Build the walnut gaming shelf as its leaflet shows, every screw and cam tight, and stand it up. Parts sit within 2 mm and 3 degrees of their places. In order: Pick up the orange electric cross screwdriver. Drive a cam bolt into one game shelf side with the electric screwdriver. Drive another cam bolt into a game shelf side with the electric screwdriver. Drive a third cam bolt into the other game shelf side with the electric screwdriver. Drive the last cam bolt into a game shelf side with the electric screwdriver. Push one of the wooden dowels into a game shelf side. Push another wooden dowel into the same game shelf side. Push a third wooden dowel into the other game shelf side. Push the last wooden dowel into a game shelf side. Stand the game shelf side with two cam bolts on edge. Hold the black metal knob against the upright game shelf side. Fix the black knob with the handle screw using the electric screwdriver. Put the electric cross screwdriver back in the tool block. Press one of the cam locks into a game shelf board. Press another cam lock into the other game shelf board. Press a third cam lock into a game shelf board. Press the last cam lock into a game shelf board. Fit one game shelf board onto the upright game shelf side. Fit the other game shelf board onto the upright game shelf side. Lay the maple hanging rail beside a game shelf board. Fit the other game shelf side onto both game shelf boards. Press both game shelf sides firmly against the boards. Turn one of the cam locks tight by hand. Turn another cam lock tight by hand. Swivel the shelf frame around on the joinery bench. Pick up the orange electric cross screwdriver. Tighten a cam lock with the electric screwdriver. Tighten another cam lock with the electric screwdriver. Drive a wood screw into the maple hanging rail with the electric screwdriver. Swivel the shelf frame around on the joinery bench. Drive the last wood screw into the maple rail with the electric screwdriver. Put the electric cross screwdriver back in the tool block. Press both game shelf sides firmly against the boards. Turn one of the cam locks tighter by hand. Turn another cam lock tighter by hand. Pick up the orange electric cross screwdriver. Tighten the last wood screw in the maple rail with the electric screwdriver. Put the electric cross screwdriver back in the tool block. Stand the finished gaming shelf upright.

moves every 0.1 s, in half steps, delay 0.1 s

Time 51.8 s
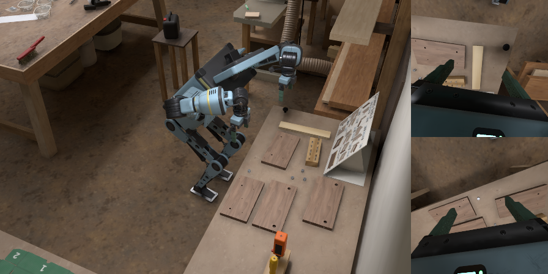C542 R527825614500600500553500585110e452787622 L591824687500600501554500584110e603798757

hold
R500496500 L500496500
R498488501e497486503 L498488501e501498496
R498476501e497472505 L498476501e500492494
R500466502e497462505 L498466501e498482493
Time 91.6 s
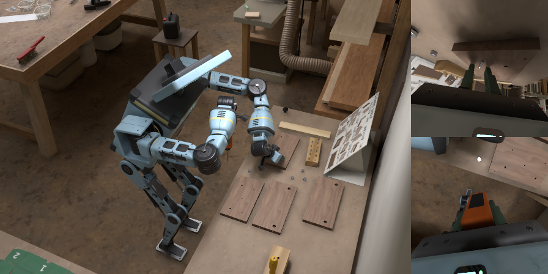C542 R511826605500600500509500400042e489779531 L579872617556571542440500580023e550797663

L500504500
hold
L498500500500500500476
hold
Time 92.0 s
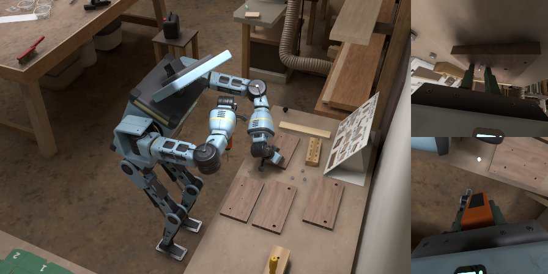C542 R511826605500600500509500400042e489779531 L579873617556571542440500580021e550797663

hold
hold
hold
hold
L500488500
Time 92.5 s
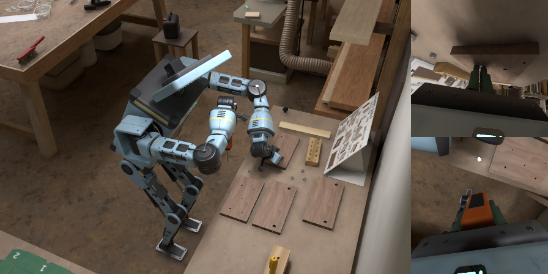C542 R511826605500600500509500400042e489779531 L578873617556571542440500580004e550797663

L500476500
L502462500502502500500
L502456500504504501500e503468505
L506462500509514506500e502466507
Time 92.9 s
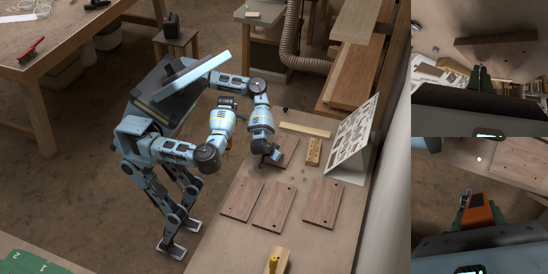C542 R511826605500600500509500400042e489779531 L579866617557571542441499581004e550795664

L511476497515526514500e502474509
L520488495521540522500e502478509
L524498494526552527500e503484513
L524504494528558528500e503484513
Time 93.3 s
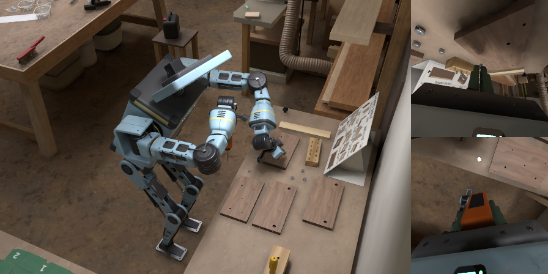C542 R511826605500600500509500400042e489780531 L583862616557573536469478593004e551788666

L524504496529560526500e502482515
L524502494529560524500e501482511
L524502494529562524500
L524500494528562521500
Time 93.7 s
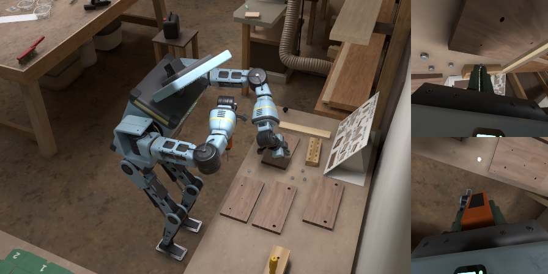C542 R511826605500600500509500400042e489780531 L588863615558577526518456588004e552784669

L524498496528562519500
L524498496529564515500e501480515
L524498496528564513500
L522498495528564511500
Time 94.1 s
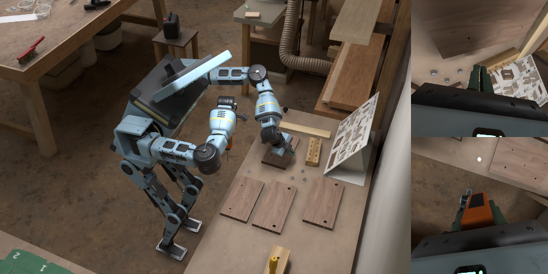C542 R511826605500600500509500400042e489780531 L593863614558580516556446563004e552782672

L522496495529566509500
L522496495529566507500e503498521
L519496497530564503500e502500523
L519496497531564501500e501498519
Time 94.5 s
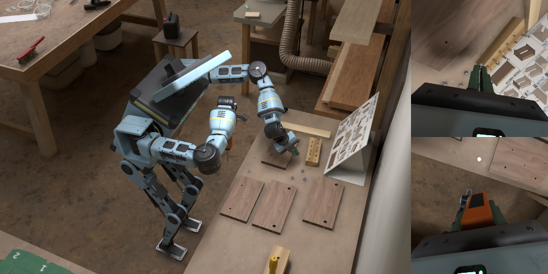C542 R511826605500600500509500400042e489780531 L598862613558581505580442516004e552780676

L521494497532564498500e503506521
L521496499532564496500e502506523
L519496499532564494500e502506525
L519492499533564492500e501502519
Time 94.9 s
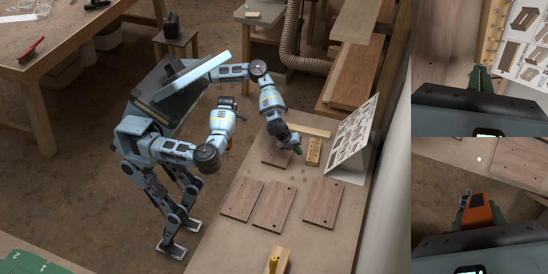C542 R511826605500600500509500400042e489780531 L602861612560580495573443463004e553780681

L519496499535562492500e500500516
L521494499534562488500e501506521
L518496500534562486500e501504521
L520492503534562486500e500498516
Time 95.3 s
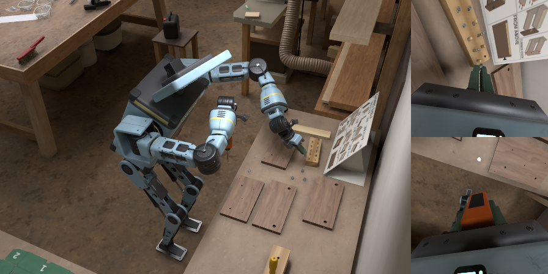C542 R511826605500600500509500400042e489780531 L607860612562577485535456418004e553781686

L518490500535560484500e500500518
L518492500535558482500e500504518
L517496504536558480500e501510519
L518486500534556478500e499502520
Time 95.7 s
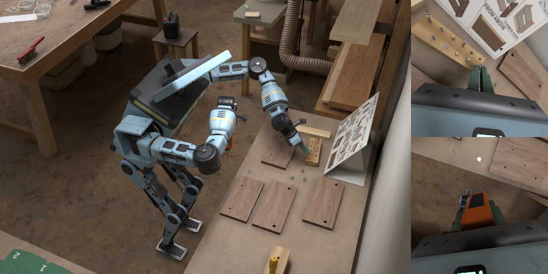C542 R511826605500600500509500400042e489780531 L611858612563574477489478403004e553782690

L514492503532552479500e499506520
L512492501522540485500
L508498502515524491500
L504498501507510496500
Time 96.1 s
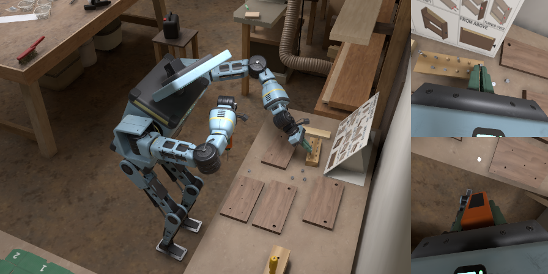C542 R511826605500600500509500400042e489779531 L614857613564571470459498409004e553782693

L500498500502504499500
hold
hold
hold
L507506496
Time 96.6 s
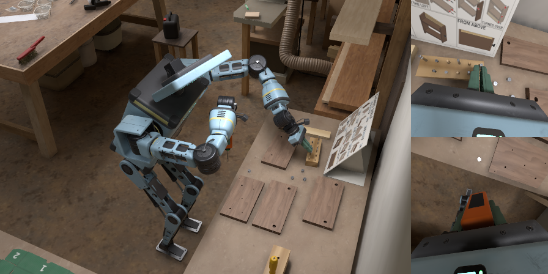C542 R511826605500600500509500400042e489779531 L614857613564571470457500410004e553781693

L513512491
L518522486
L522526485500500498500
L517528490
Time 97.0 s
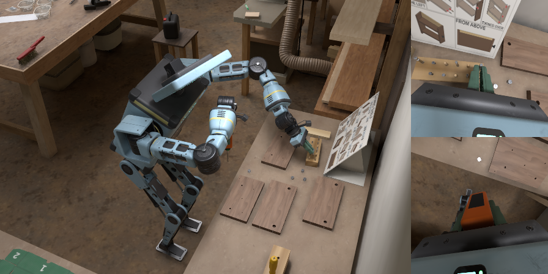C542 R511826605500600500509500400042e489779531 L616859611564571470458500409004e553783690

L508522494
L502516499
L502510500
hold
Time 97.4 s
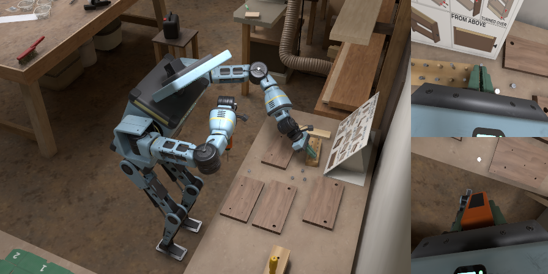C542 R511826605500600500509500400042e489779531 L619864609564570470458500409004e554788687

hold
hold
L498502500
L498504500
L500508500
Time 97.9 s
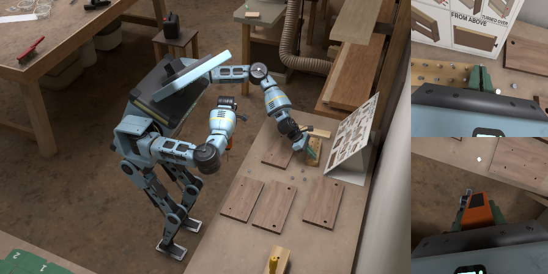C542 R511826605500600500509500400042e489779531 L619865609564570470458500409004e554788687

L500508500
L500506500
L500506500
L500508500
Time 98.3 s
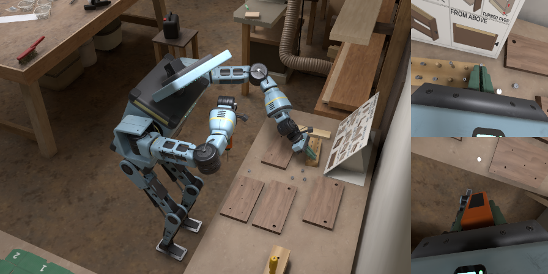C542 R511826605500600500509500400042e489779531 L619867609564570470458500409004e554789686

L500508500
L500508500
L500508502
L500508502
